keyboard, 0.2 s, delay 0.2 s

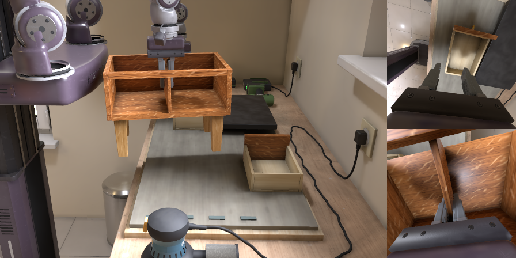R -70 298 1025, 1 100 -1, -99 1 -13, 12. L -54 379 1391, 1 100 0, 100 -1 2, 52. Base. Camera 589, 0 39 92, 100 -1 0

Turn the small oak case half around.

R> d9 f9 w8 e13 x12
